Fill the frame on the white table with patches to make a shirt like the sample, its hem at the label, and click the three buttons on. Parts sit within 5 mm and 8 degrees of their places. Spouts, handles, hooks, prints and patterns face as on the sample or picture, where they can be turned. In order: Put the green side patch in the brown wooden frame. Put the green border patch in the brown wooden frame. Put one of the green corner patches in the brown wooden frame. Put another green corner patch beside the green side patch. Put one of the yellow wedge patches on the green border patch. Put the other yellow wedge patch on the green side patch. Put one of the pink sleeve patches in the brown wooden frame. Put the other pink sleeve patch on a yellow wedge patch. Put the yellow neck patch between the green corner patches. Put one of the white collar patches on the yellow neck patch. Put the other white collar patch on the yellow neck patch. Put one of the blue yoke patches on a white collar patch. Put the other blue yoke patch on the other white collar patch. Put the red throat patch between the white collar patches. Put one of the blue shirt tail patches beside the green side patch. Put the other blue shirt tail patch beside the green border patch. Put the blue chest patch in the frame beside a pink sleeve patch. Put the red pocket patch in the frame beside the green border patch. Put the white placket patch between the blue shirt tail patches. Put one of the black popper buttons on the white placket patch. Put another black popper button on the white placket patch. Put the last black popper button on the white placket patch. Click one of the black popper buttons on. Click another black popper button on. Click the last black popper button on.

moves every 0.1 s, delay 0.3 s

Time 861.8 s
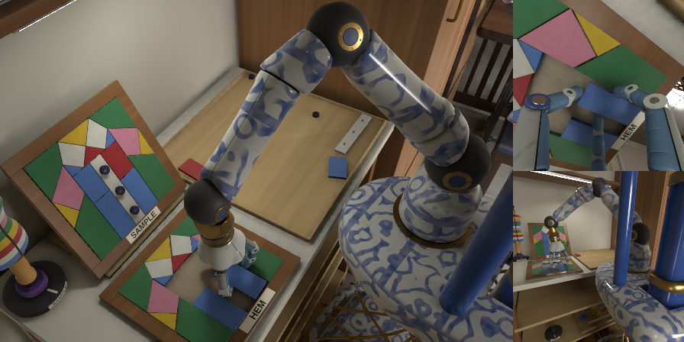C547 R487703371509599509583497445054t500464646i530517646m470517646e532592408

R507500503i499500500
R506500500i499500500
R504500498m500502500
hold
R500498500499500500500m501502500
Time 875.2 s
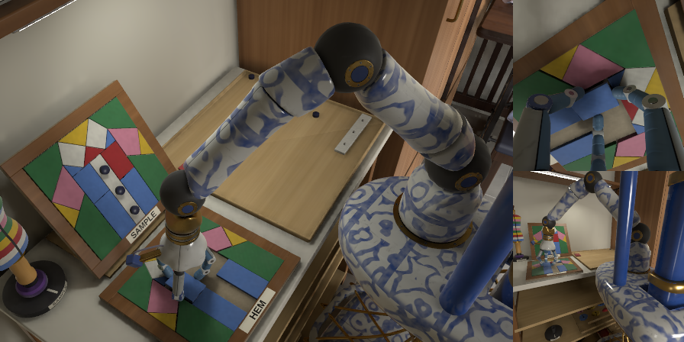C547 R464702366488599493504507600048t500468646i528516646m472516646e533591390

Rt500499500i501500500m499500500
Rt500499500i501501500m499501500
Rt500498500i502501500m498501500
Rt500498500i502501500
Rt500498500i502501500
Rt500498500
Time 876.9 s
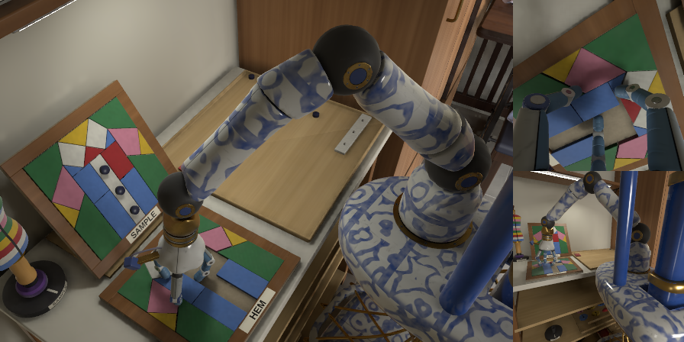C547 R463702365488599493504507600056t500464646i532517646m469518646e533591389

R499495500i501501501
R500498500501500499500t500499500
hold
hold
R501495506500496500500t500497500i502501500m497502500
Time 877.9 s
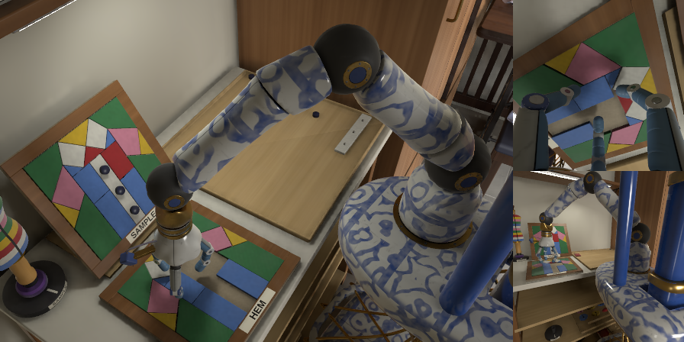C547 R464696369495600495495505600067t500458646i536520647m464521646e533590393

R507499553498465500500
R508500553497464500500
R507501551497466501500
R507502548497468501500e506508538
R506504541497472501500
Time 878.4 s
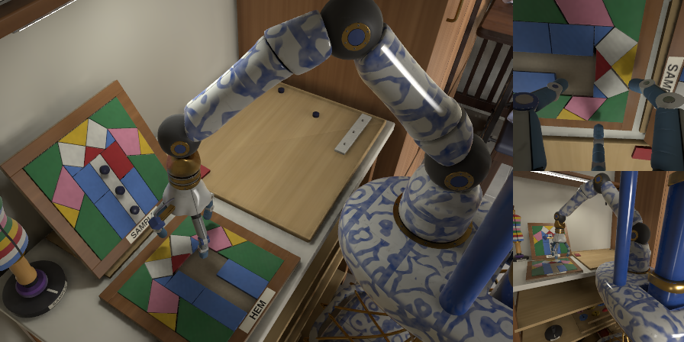C547 R467694395498599490440507579100t500442647i550529647m450529646e537589413

R505506534497477501500
R503507523498484501500
R502508514499490501500
R501505507
hold
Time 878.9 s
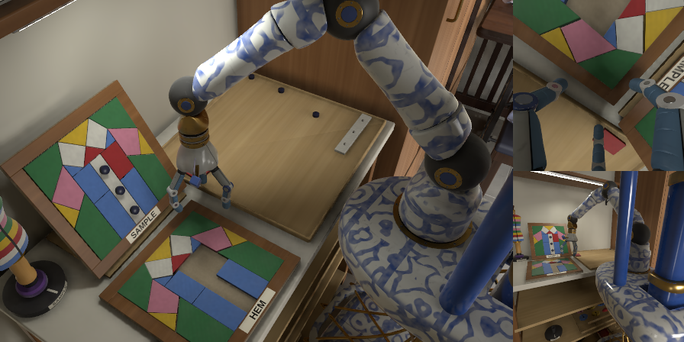C547 R471696418503599484408509538101t500441647i550529647m450529646e539593429

hold
hold
R500506500
R500511500
R500510500501500500500
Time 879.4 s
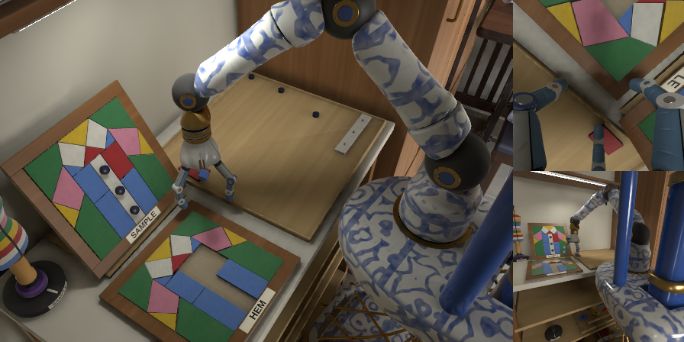C547 R471698420503599484406508532101t500441647i550529647m450529646e539594431

R500505500
R497502503
R493500507
R492500509
R493500508
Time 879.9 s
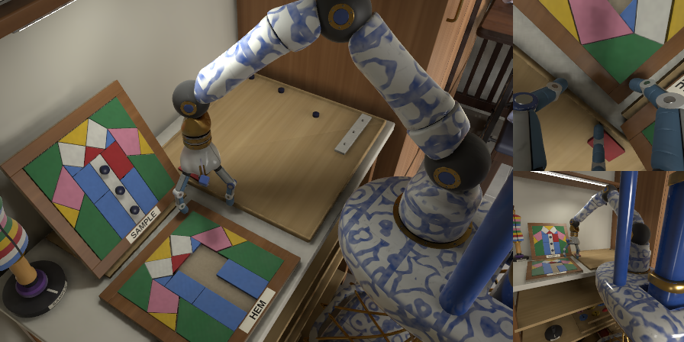C547 R471702420503599485406508532101t500441647i550529647m450529646e537596431

R495500505
R498499502
R501495499
R502491498
R502489498
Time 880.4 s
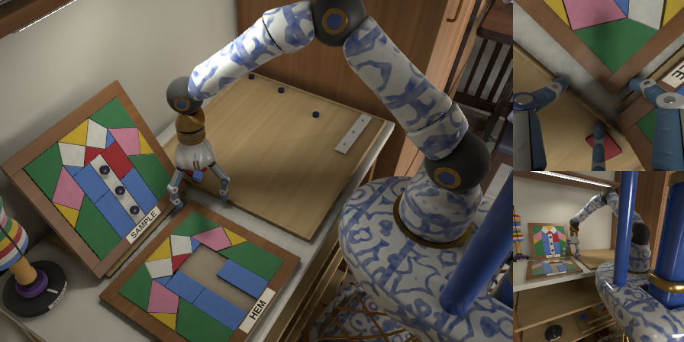C547 R467702424503599484406508532101t500441647i550529647m450529646e536599432

R501489499
R500493500
hold
hold
hold
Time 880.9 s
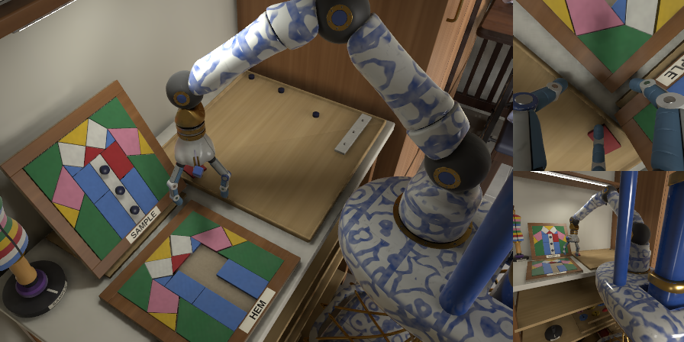C547 R468697423503599485406508532101t500441647i550529647m450529646e537596431

R503496506501504500500t500506500i496497500m505497500
R506492514502509499500
R510492524503516499500
R510495533505523499500i497499500m503498500
R500498539507527498500t500501500i498499500m503498500
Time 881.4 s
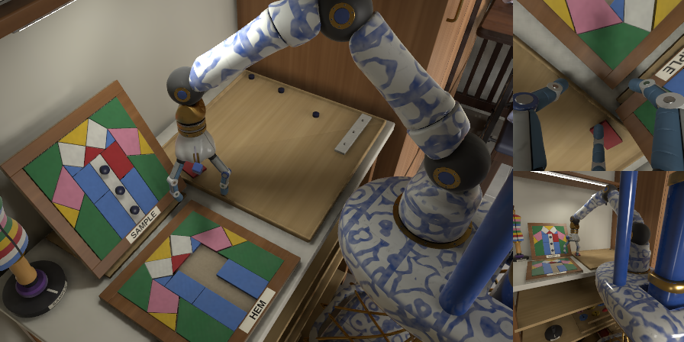C547 R469696426502599486408508538094t500446647i548528647m453528646e539594431

R488501539507529499500m500499500
R478506527506527500500i496497500m503498500
R474510513505522500500i501500500m499501500
R479513504504514500500i501500500
R487513501503508501500
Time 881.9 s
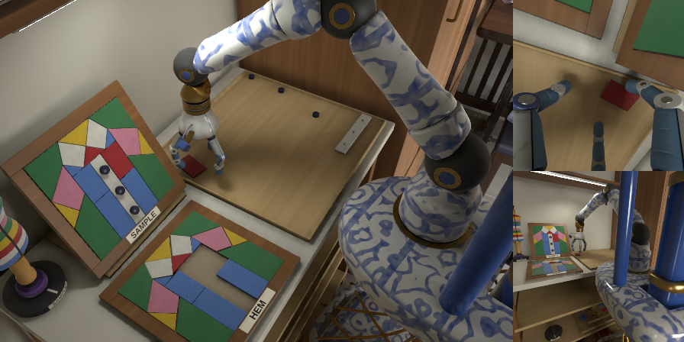C547 R466696445500600496438503578088t500448647i545526647m456525646e537596431

R494507500
hold
R500500499
hold
R500501500t500503500i498499500m503498500
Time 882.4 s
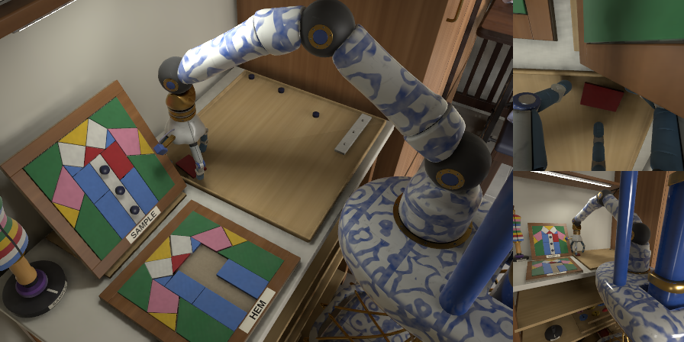C547 R460700446499600500450500587089t500448647i545526647m455526646e531602429

R501507499t500508500i493496500m507495500
R501512499500501499500t500512500i490494500m510494500
R501510500t500512500i490494500m510494500
R500507500500500500500t500512500i489494500m510494500
Rt500504500i496498500m504498500
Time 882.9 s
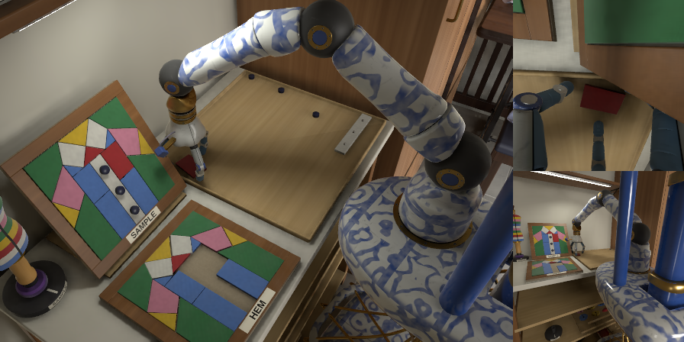C547 R460703446500600500450500587075t500455647i540523647m460523646e530603429

Rt500504499i493496499m505497499
Rt500507498i489494497m509495498
hold
Rt500506499i492495498
Rm507496498
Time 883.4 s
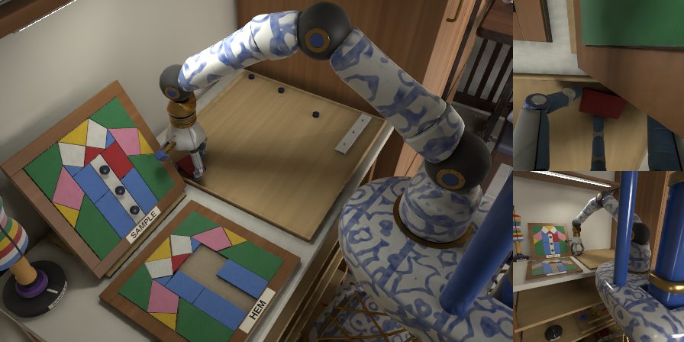C547 R460705446499600500450500587053t500466646i530517646m470517646e530603429

R501500500
R501493500i494497499
R502485500500499500500
R509480499500492500500i494498499
R517479499500483500500
R527484498501474499500
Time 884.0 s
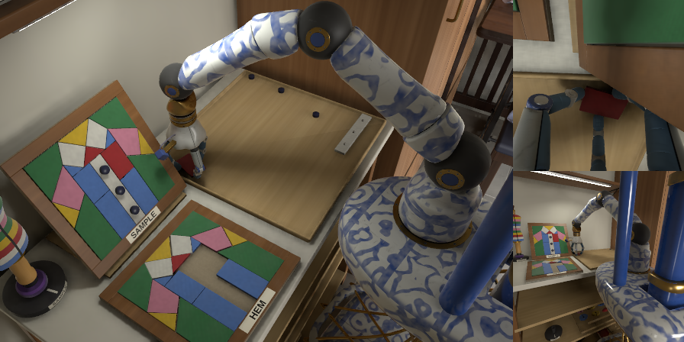C547 R460702446500600500450500586049t500468646i528515646m471516646e531602429

R534491497501467499500e527477506
R536496495501465499500m507495498e527479506
R536498493501465498500i494499498e525481503
R536499490501465497500e524483500
R535500488501464497500
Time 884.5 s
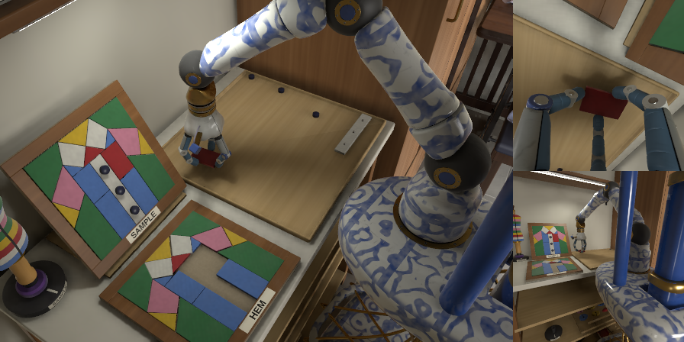C547 R475695445499600502414498551049t500468646i528516646m471516646e544589430

R533500484500464498500m508496498
R530499479500465497500i495498499
R524499474501465497500
R517500469500465497500
R509500466500465497500
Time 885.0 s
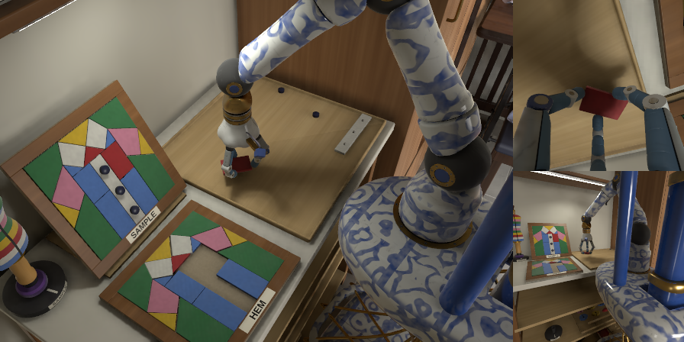C547 R494695436501600505401501485049t500468646i527516645m471516646e557580428

R501500465500465497500i494498499
R495500464500465496500
R490500465501465496500m508497498
R485500466500465497500
R483500467500465497500
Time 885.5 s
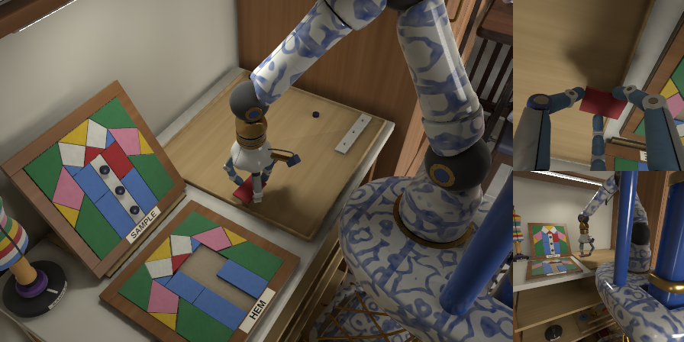C547 R498694418502600507433507426049t500468646i528516646m471516646e557578424

R481500468500465496500m508496498
R480500469500465496500
R479500470500465497500e476518502
R478500471500465497500
R478502472500466496500
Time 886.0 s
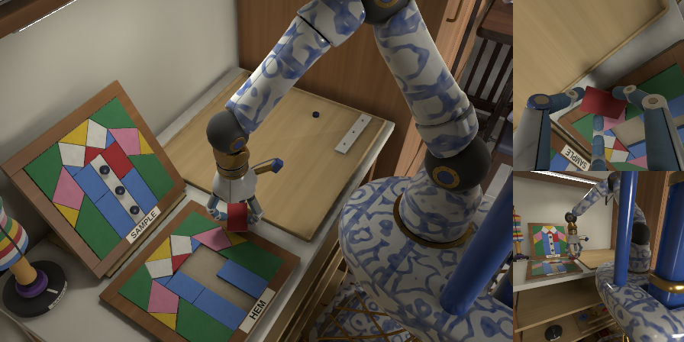C547 R488694400503599510496510401049t500469646i528516646m471516646e546585423

R479504474500469496500
R482505478500474497500i494499498
R485507483500478498500
R489509489500484498500m508495498
R493509493499491499500
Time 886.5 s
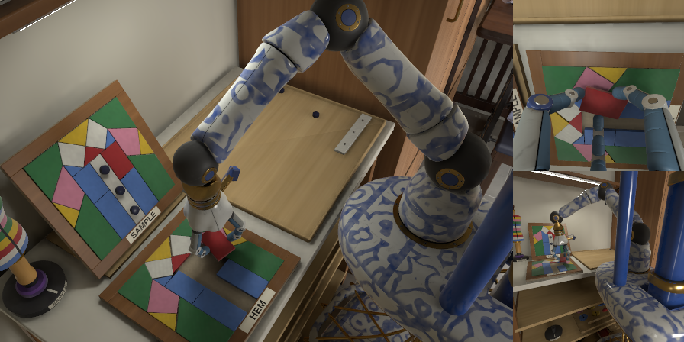C547 R477696385504599512554508416049t500469646i528516646m471516646e532596421

R497505497499496500500
R500501499
Ri495498499
Rm509496497
R500500500
